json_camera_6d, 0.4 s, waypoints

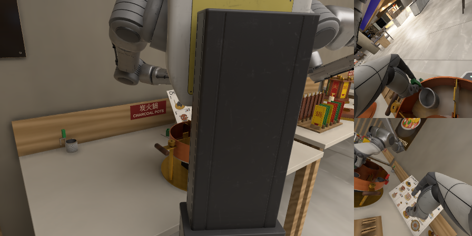R 428 -147 1205, -45 81 38, -87 -49 0, 21, tips 14 25 134, 16 78 136, 7 47 80, -11 43 72. L 249 36 1002, 0 94 34, -99 -6 15, 5, tips 16 -35 134, 17 -63 136, 7 -49 68, -11 -47 60. Base. Camera 577, 3 -94 -34
{"right": {"position": [0.428, -0.147, 1.205], "rotation": [-0.179, 0.330, -0.927, -0.874, -0.487, -0.005], "gripper": 0.021, "thumb": [0.014, 0.025, 0.134], "index": [0.016, 0.078, 0.136], "middle": [0.007, 0.047, 0.080], "ring": [-0.011, 0.043, 0.072]}, "left": {"position": [0.249, 0.036, 1.002], "rotation": [-0.160, 0.331, -0.930, -0.987, -0.057, 0.150], "gripper": 0.005, "thumb": [0.016, -0.035, 0.134], "index": [0.017, -0.063, 0.136], "middle": [0.007, -0.049, 0.068], "ring": [-0.011, -0.047, 0.060]}, "base": [0.000, 0.000, 0.000]}

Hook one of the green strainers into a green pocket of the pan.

{"right": {"position": [0.428, -0.147, 1.205], "rotation": [-0.179, 0.330, -0.927, -0.874, -0.487, -0.005], "gripper": 0.021, "thumb": [0.014, 0.025, 0.134], "index": [0.017, 0.077, 0.135], "middle": [0.006, 0.048, 0.080], "ring": [-0.010, 0.043, 0.071]}, "left": {"position": [0.250, 0.026, 0.998], "rotation": [-0.160, 0.331, -0.930, -0.987, -0.057, 0.149], "gripper": 0.010, "thumb": [0.015, -0.030, 0.133], "index": [0.016, -0.070, 0.134], "middle": [0.007, -0.047, 0.071], "ring": [-0.011, -0.045, 0.064]}, "base": [0.000, 0.000, 0.000]}
